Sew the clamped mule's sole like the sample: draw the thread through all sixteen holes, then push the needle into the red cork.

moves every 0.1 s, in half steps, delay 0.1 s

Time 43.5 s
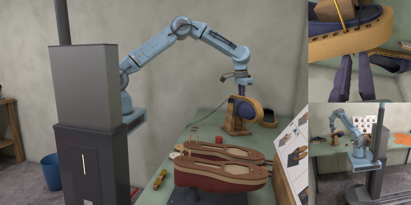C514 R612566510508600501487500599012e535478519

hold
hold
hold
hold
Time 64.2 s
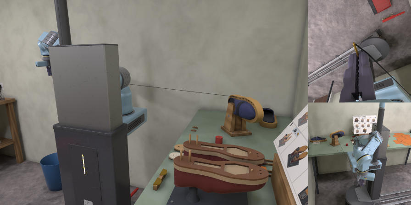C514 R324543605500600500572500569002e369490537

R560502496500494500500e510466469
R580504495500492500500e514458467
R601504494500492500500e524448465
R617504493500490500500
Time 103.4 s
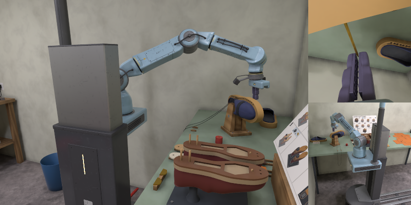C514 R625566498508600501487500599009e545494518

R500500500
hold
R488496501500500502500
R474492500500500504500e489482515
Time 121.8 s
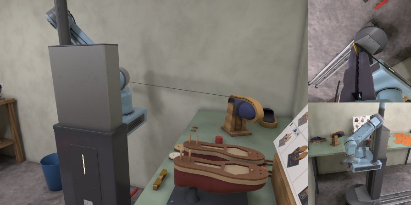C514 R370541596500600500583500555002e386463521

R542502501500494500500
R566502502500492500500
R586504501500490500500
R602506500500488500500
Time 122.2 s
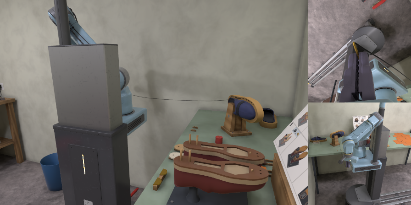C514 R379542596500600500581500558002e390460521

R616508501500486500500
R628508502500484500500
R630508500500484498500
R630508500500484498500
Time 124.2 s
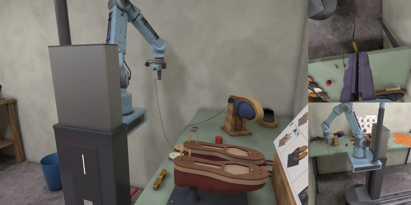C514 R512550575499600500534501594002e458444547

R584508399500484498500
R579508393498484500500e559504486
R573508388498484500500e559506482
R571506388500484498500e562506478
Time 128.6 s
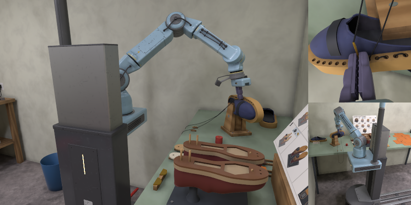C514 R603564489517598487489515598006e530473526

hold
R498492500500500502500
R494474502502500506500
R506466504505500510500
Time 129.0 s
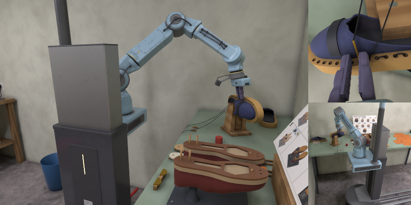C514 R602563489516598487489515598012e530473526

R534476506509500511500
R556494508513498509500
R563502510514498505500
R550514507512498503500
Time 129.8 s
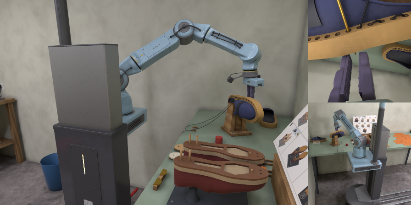C514 R615564491508600500487501599012e539483517

hold
hold
hold
R498498496
R496498494500500500488
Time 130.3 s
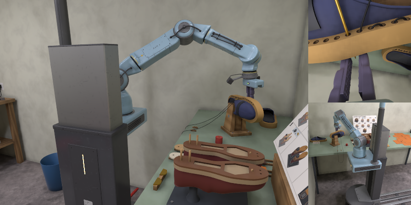C514 R615564491508600501487500599012e539483517

R498498496
hold
hold
hold
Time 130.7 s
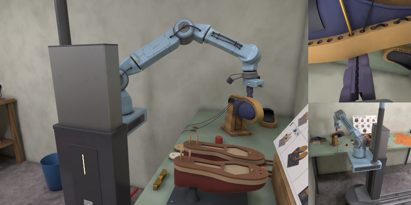C514 R614564490508600501487500599002e539483517

hold
R502500500
R514500501
R528502504
R546504507
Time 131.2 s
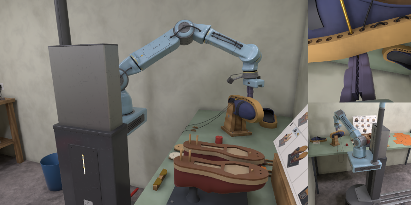C514 R616564490508600501487500599001e541486516

R556504508
R544506505
R522508501
R508504502
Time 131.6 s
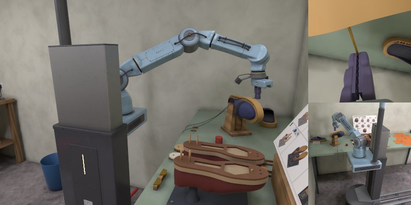C514 R625565491507600500487500599001e545494514

R504502500500500500510
R500500500500500500506
hold
R500500500
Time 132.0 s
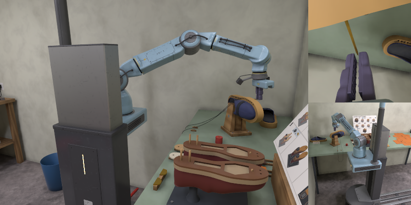C514 R626565491507600500487500599011e546496514

R498500500
R488496501500500502500
R474492500500500504500
R458494497500500506500
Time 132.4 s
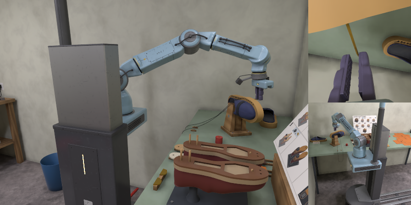C514 R625565492507600501487500599012e545493515

R448498495499500508500
R456500493
R472500492500500504500
R486500495
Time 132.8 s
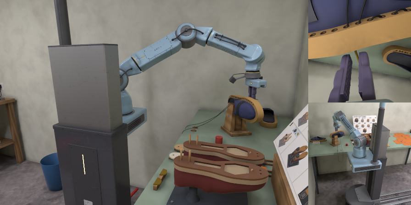C514 R616564491503600500487500599012e541487516

hold
hold
hold
R502500500500500500488
hold
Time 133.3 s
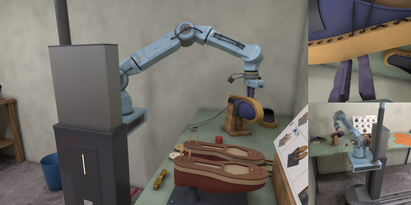C514 R614564490502600500487500599012e541486516

R500500500
hold
hold
hold
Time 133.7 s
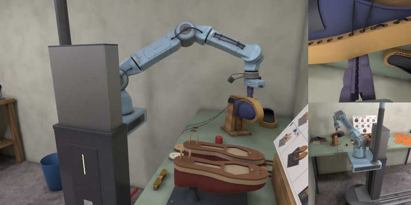C514 R614564490502600500487500599002e541486516

R504500500500500496500
R510498501501500486500
R520498503501500482500
R530496504503500482500
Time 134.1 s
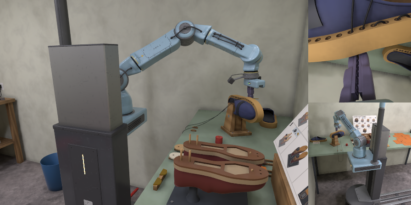C514 R616564490508600501487500599002e540485516

R534496504503510488500
R522490501500530496500
R512486503500550500500e506518530
R512482503500566500500
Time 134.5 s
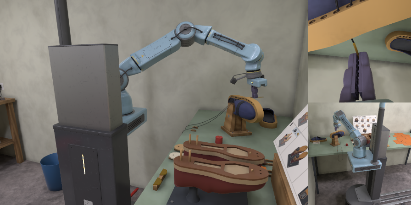C514 R621562491515599499508500600002e541487519

R514478501500578502500
R516474501502588502500
R516478501502592502500
R514484499504594504500
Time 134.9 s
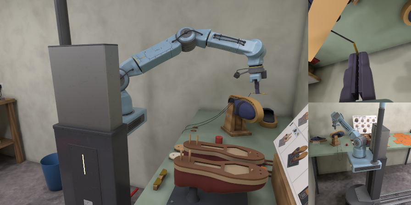C514 R624557491511599492560500580002e543491523

R512490499504592502500
R510494495506594502500
R508498495506594500500
R506502492506596500500
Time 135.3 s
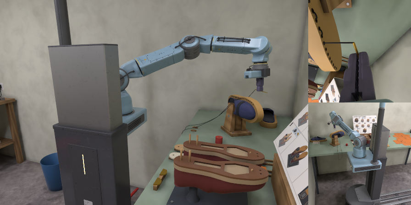C514 R627555491502599490598500522002e548501522

R506502496506594498500
R506504494506596498500
R506504492506592498500
R504504492506594496500
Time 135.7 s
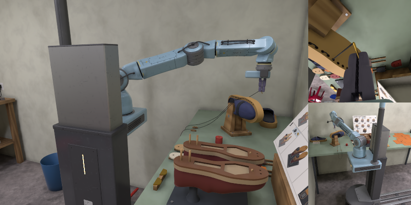C514 R628556489497600494588500452002e551509515

R502508494504592496500
R500512498502588498500e506522498
R498518496500580500500e506522506
R492524498498566504500e503516508
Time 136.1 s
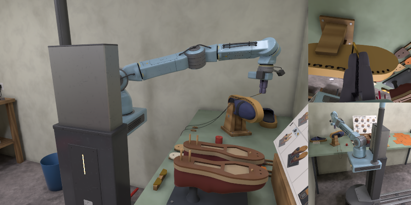C514 R629558488496600499532500405002e553515512

R488522499498542504500e503510514
R488516499500520504500e499504516
R488506499
hold
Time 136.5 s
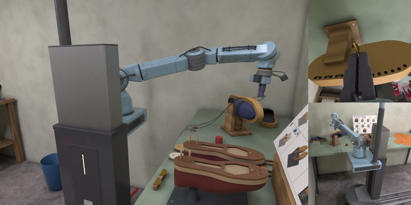C514 R626562488493600499512500401002e553516514

hold
hold
hold
hold
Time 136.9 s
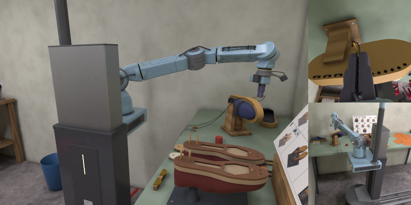C514 R626562488492600499513500401002e553516515

R496502500
R490504497
R486502499
R486502497500500502500
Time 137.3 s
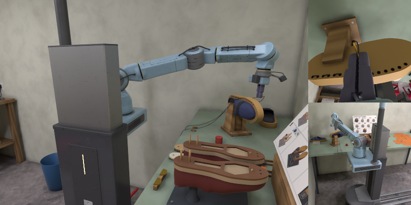C514 R624562487493600499513500401002e552515517

R490500499
hold
hold
hold
R486504497498500506500
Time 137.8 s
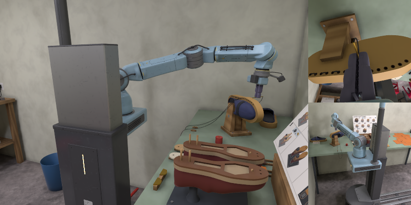C514 R623562487492600499513500401002e552514520

R472506496497500510500
R464504498499500510500
R466502496499500508500
R476500497
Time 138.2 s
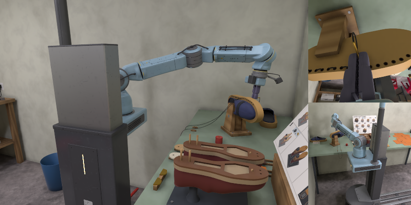C514 R618563487486599498513500401002e551513523

R490500499500500502500
R496500500
R500500498500500500510
R500500500500500500506
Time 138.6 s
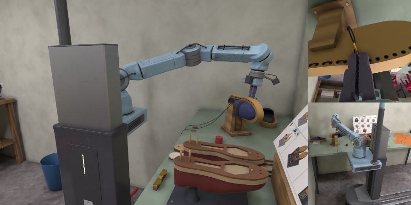C514 R614563486484599498513500401002e550511525

hold
R500500500
R500496500
R504480498500500496500
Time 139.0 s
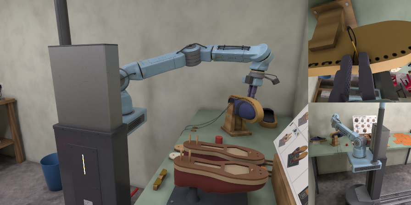C514 R614563486484599498513500401012e550511525

R504464494501500492500
R480470493497500490500
R452486491491500487500
R436498494487500491500
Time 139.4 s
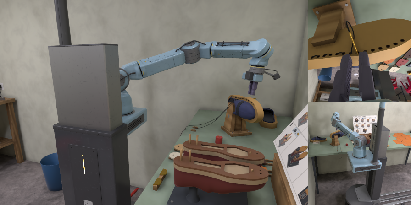C514 R612558485490599496513498401012e546505532

R438506492486498497500e474492570
R464524494490498499500
R494536500494500500500
R504528500
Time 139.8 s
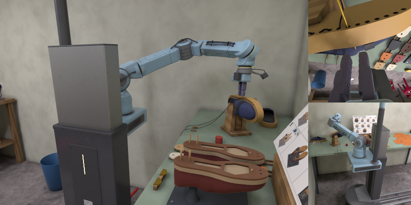C514 R602559484494599489514490402012e543504542

hold
hold
hold
hold
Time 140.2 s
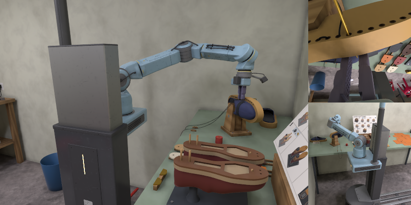C514 R603563484494599487513488402012e544507543

hold
R500502502
R502502504500500500488
hold
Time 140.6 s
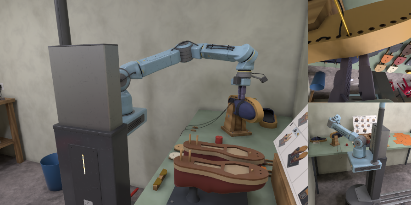C514 R603563484494599487513488402010e544507543

hold
hold
hold
hold
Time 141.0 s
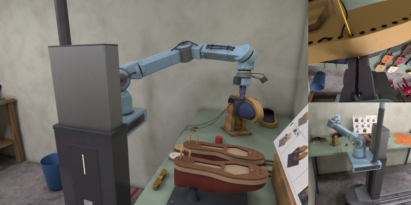C514 R603563484494599487513488402002e544507543

R498500500
R486500499
R470502496
R454502495
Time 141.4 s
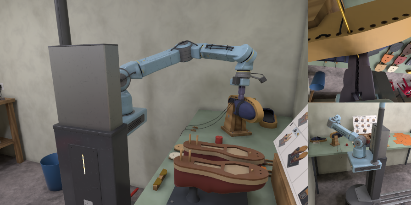C514 R601563484494599487513488402002e543507544

R446504493
R458506495
R476506497
R492506498
